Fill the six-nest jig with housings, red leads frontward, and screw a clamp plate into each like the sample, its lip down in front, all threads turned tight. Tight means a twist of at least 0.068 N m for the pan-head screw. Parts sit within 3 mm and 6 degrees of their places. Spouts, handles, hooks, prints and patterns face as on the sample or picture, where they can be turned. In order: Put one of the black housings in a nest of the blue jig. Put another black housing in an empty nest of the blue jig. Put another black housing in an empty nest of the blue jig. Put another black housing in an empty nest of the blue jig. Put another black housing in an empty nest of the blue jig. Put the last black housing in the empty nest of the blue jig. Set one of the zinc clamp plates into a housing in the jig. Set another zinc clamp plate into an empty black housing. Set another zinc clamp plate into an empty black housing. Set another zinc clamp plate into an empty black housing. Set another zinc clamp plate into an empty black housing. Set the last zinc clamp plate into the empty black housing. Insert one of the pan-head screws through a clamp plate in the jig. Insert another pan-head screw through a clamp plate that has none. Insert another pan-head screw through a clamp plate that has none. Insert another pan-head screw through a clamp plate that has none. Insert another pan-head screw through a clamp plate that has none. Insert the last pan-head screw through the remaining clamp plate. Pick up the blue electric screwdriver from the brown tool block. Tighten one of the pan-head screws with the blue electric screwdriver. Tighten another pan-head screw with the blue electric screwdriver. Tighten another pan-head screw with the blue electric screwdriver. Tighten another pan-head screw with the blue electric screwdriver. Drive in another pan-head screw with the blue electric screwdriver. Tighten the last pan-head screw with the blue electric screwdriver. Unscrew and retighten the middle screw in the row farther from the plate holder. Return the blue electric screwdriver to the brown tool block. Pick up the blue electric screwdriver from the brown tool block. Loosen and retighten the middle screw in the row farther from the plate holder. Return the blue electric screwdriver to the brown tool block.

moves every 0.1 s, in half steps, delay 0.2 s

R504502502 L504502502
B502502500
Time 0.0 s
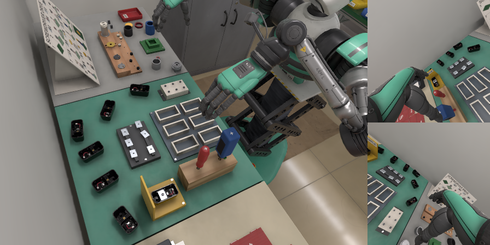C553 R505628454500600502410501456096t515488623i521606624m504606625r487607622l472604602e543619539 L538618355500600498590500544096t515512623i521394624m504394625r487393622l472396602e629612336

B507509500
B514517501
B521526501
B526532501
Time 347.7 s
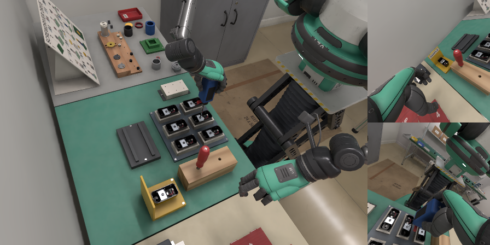C553 R537647400510599507592488536036t512522624i522572625m504573626r487566622l473567609e532578462 L562643309500600501598500519054t515488624i523419625m506419626r490460566l479460559e670576289

R504502502499462502500e502498454
R502502501500462500500
R500500500500464500500
R505500498501478503500
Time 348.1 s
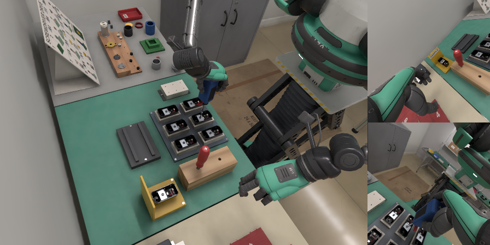C553 R537647399508599509579488560036t512522624i522571625m504573626r487566622l473567609e532578456 L562643309500600501598500519054t515488624i523419625m506419626r490460566l479460559e670576289

hold
R501502503500498500500
hold
hold
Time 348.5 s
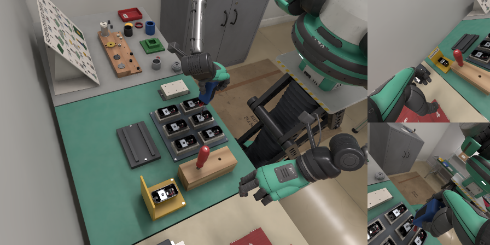C553 R537647399505599511568488572036t512522624i522571625m504573626r487566622l473567609e532577452 L562643309500600501598500519054t515488624i523419625m506419626r490460566l479460559e670576289

R502500501
hold
hold
hold
R505500503499506502500
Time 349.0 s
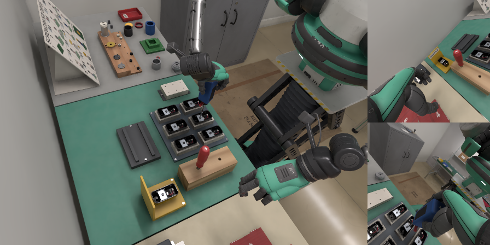C553 R536647399506599511568488573036t512522624i522571625m504573626r487567622l473567609e532577452 L562643309500600501598500519054t515488624i523419625m506419626r490460566l479460559e670576289

R505502503499512502500
R505502503499516502500
R501500503500516500500t504540484i498477493m500484494r501493498
hold
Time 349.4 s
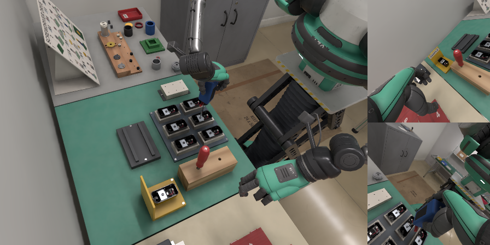C553 R537647399506599511571488569036t510522624i522571625m504574626r487567622l473567609e532578453 L562643309500600501598500519054t515488624i523419625m506419626r490460566l479460559e670576289

R502496501t507541484
R503492504497500501500
R503488504
R505492503499500502500
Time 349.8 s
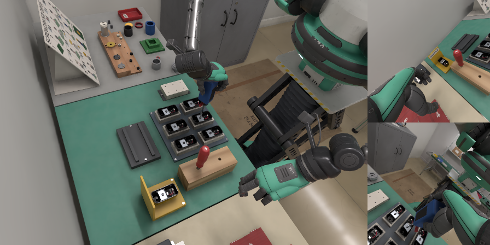C553 R536647399507599511576488564036t508521623i522570625m504574625r486567622l473567609e532578454 L562643309500600501598500519054t515488624i523419625m506419626r490460566l479460559e670576289

hold
Rt508541484r502494498
hold
R504498502
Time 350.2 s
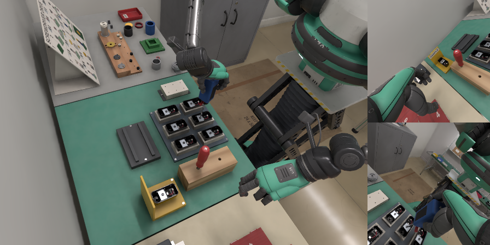C553 R537645399507599510576489564036t509521624i522570625m504573625r486567622l473567609e532578455 L562643309500600501598500519054t515488624i523419625m506419626r490460566l479460559e670576289

R504496502500504500500e502498483
R504496502500510500500
R503496504500524500500
R505500504500540500500
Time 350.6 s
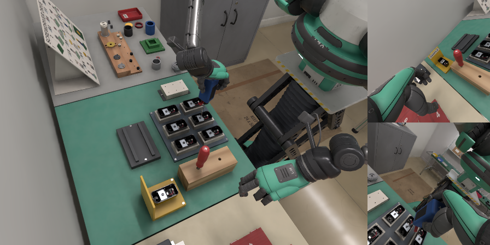C553 R537645399507599510576489563036t511521624i522571625m504573625r487567622l473567609e532577455 L562643309500600501598500519054t515488624i523419625m506419626r490460566l479460559e670576289

R505500504500558500500
R505500504500570500500e501510538
R504500506498576499500
R507500508497578501500t507542484r501495499e506506556
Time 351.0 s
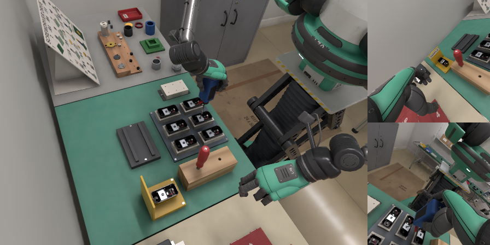C553 R537645399509599508591488539036t511521624i522571625m504573625r487567622l473567609e532578461 L562643309500600501598500519054t515488624i523419625m506419626r490460566l479460559e670576289

R509500504499578502500e510506561
R507498504500580500500e515504561
R505498504498580499500e520502563
R504498506498578499500
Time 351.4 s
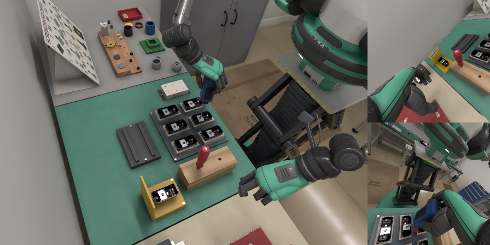C553 R538645400511599502598489484036t512521624i522571625m504573625r487566622l473567609e534578477 L562643309500600501598500519054t515488624i523419625m506419626r490460566l479460559e670576289

R505500504500570500500
R509502504499558502500
R508500502499542502500
R504498502500526500500
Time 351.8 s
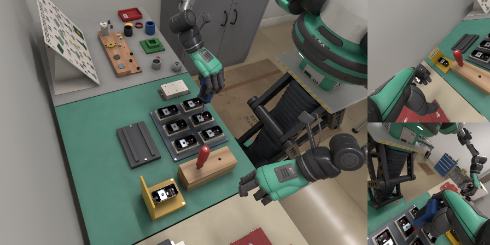C553 R538645400511599496574489434036t512521624i522571625m504573625r487566622l473567609e540578493 L562643309500600501598500519054t515488624i523419625m506419626r490460566l479460559e669576289

R502498501500512500500
hold
hold
hold
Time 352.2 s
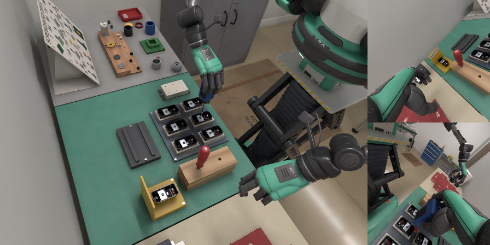C553 R538645400509599493558489419036t512521624i522571625m504573625r487566622l473567609e544578499 L562643309500600501598500519054t515488624i523419625m506419626r490460566l479460559e669576289

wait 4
R504500502
hold
R504502502
R504504502
R504506502
R504504502
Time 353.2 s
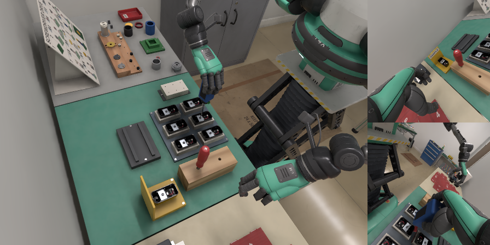C553 R539646400509599493558489419036t512521624i522571625m504573625r487566622l473567609e544578499 L562643309500600501598500519054t515488624i523419625m506419626r490460566l479460559e669576289

R504502502e487498480
R505502504499496502500e486498478
hold
R504500502500496500500
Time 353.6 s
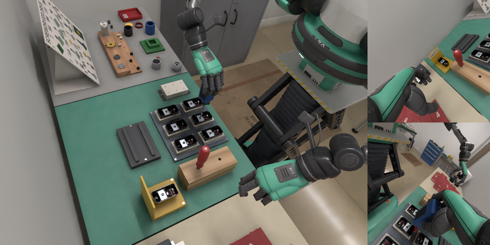C553 R539647400509599493558489419036t512521624i522571625m504573625r487566622l473567609e543578499 L562643309500600501598500519054t515488624i523419625m506419626r490460566l479460559e669576289

R504500502500496500500t507542483m500485495
R502500501500494500500
R502500501
R504502502500496500500
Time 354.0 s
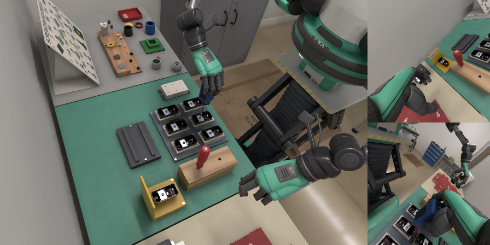C553 R539647400509599493561489421036t512521624i522571625m504573625r487566622l473567609e543578498 L562643309500600501598500519054t515488624i523419625m506419626r490460566l479460559e670576289

R503502504500494500500
R504498502500500500500r501497499 L504500502
hold
hold
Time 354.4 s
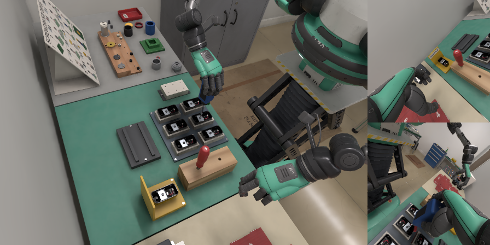C553 R539647400510599494564489424036t513521624i522571625m504573625r487565622l473567609e542578497 L562643309500600501598500519054t515488624i523419625m506419626r490460566l479460559e670576289

hold
hold
hold
R504500502500492500500
R504500502500486500500
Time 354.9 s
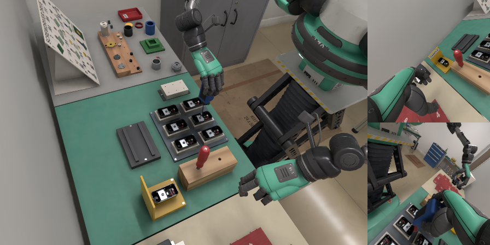C553 R539647400510599494562489423036t513521624i522571625m504573625r487566622l473567609e542578497 L562643309500600501598500519054t515488624i523419625m506419626r490460566l479460559e669576289

R504500502500484500500
R501500503500482500500t504542483
R503500504500480500500
R502500501500480500500
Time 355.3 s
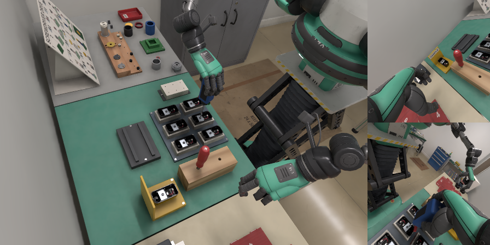C553 R539647400510599495570489429036t513521624i522571625m504573625r487566622l473567609e541578495 L562643309500600501598500519054t515488624i523419625m506419626r490460566l479460559e669576289

R502500501500478500500
R505500504499474502500
R505500504499468502500
R502500501500464500500e477502442
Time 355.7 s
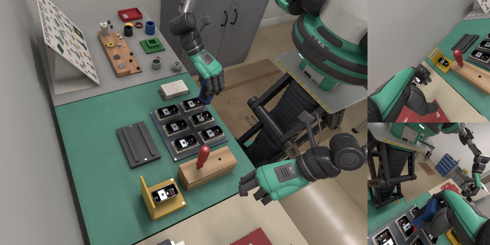C553 R538647400511599496580489441036t514521624i522571626m504573625r487565622l473567609e539579491 L562643309500600501598500519054t515488624i523419625m506419626r490460566l479460559e669576289

R502500501500462500500
R500500500500464500500
R502500501500476500500t502542483i499476492
hold
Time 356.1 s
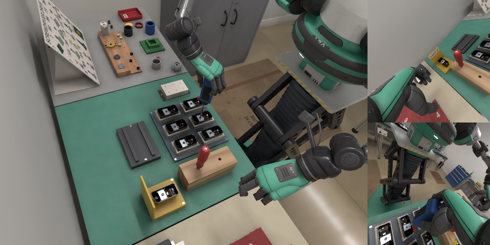C553 R538647400511599499593489464036t514521624i522571626m504572625r487565621l473567609e536579485 L562643309500600501598500519054t515488624i523419625m506419626r490460566l479460559e669575289

hold
R503500504500484500500
R505500504499470502500
R504500502499462502500t501542483e484500441
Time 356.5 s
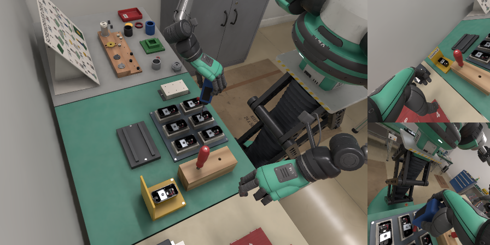C553 R538647400511599500595489471036t514521624i522571626m504573625r487565621l473567609e535579481 L562643309500600501598500519054t515488624i523419625m506419626r490460566l479460559e669576289

R501500498502462501500
R501498498502462501500
R502498501500462500500
R501500503500462500500
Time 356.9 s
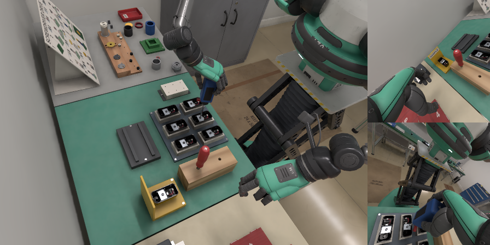C553 R538647400510599503599490498036t513521624i522571626m504573625r487565622l473567609e533579474 L562643309500600501598500519054t515488624i523419625m506419626r490460566l479460559e669576289

R504500502499462502500
R504500502499462502500e495500446
R504500500501462503500
R501500498502462501500
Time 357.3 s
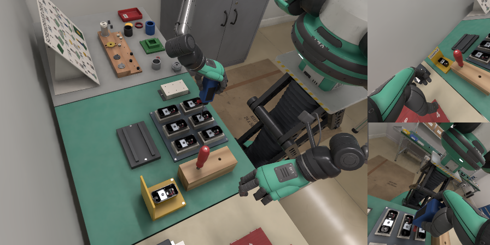C553 R538647400509599505596490525036t513521624i522571625m504573625r487566622l473567609e532579467 L562643309500600501598500519054t515488624i523419625m506419626r490460566l479460559e669576289

R500500500500462500500
R504500502499462502500
R504500502499462502500e501498456
R504500502499462502500
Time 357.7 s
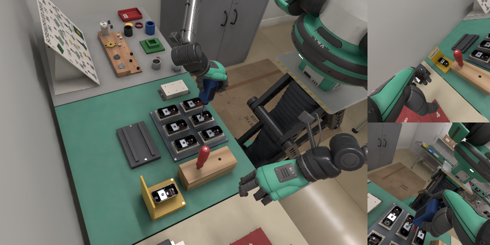C553 R537647400507599507585490551036t513521624i522571625m504573625r487566622l473567609e532578460 L562643309500600501598500519054t515488624i523419625m506419626r490460566l479460559e670576289

R500500500500462500500t501541484m500486496r501496499
R503500499502462501500e503498457
R504500500501466503500e504488460
R504500502499478502500
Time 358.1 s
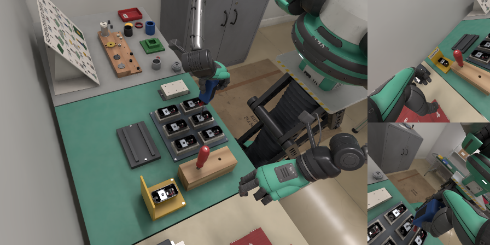C553 R537647400505599509568490573036t512521624i522571625m504573625r487566622l473567609e532577455 L562643309500600501598500519054t515488624i523419625m506419626r490460566l479460559e669576289

hold
hold
hold
hold
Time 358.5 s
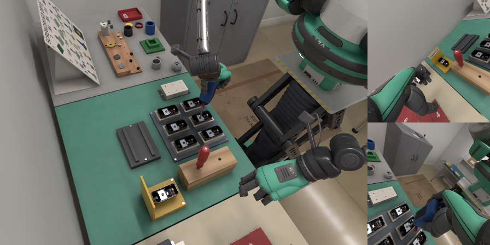C553 R537647400503599510558491581036t511521624i522571625m504573625r487566622l473567609e533575452 L562643309500600501598500519054t515488624i523419625m506419626r490460566l479460559e669576289

Rt504541484m500485495
hold
hold
hold
R503500499500502500500
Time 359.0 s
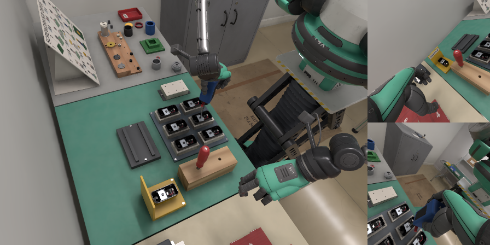C553 R537647400503599510558491581036t510521624i522570625m504573625r487566622l473567609e533575452 L562643309500600501598500519054t515488624i523419625m506419626r490460566l479460559e669576289

R503500499500504500500t505542484i498478493
R505500503499506502500
R504500502499506502500
R504498502
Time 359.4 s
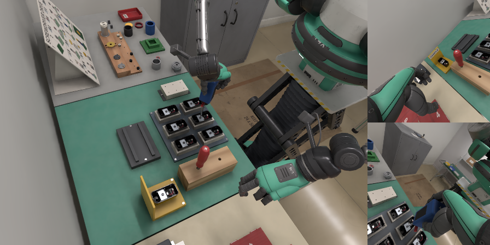C553 R537647400503599510559490580036t510521624i522570625m504573625r487566622l473567609e533575451 L562643309500600501598500519054t515488624i523419625m506419626r490460566l479460559e669576289

R504494502
R502490501t506542483
R502490501
R504492502
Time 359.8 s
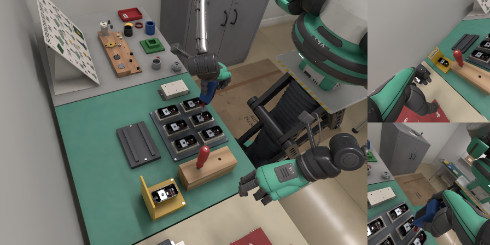C553 R537647400503599510561491579036t510521624i522570625m504573625r486566622l473567609e532575452 L562643309500600501598500519054t515488624i523419625m506419626r490460566l479460559e669576289

hold
hold
R503500504
hold
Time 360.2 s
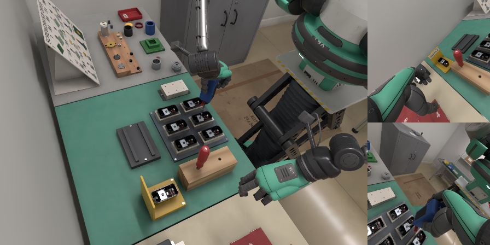C553 R537645399503600510561491579036t511521624i522570625m504573625r486566622l473567609e532574452 L562643309500600501598500519054t515488624i523419625m506419626r490460566l479460559e669576289

R504498502500504500500t507542483
R504496502500508500500
R504496502500520500500
R505498503500532500500e500506500
R504500506498548499500
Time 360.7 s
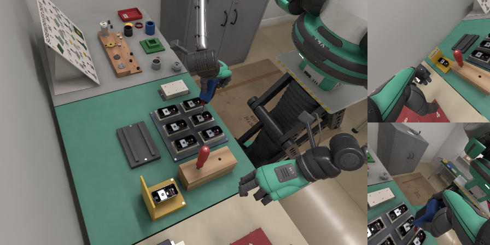C553 R537645400503599510565491576036t511521624i522571625m504573625r487566622l473567609e532575453 L562643309500600501598500519054t515488624i523419625m506419626r490460566l479460559e669576289

R502500505498560499500
R501502503501568498500e499510524
R502500501501570498500
R505500503500572500500
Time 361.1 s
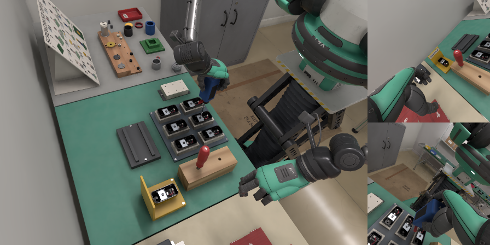C553 R538645400507599508588490546036t511521624i522571625m504573625r487566622l473567609e532576459 L562643309500600501598500519054t515488624i523419625m506419626r490460566l479460559e669576289

R506500505498572499500
R505500504498572499500e508510553
R505500507498572499500
R505500507498572499500e516502554
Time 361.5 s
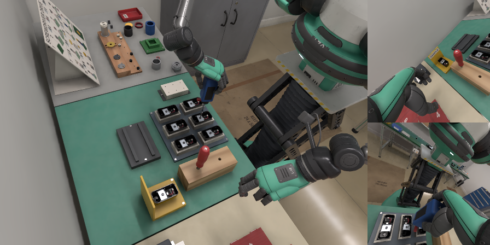C553 R538645400511599503599490495036t512521624i522571625m504573625r487566622l473567609e533577471 L562643309500600501598500519054t515488624i523419625m506419626r490460566l479460559e669576289

R505498504498570499500
R506498501500560500500
R507502504500550500500
R503500504498534499500
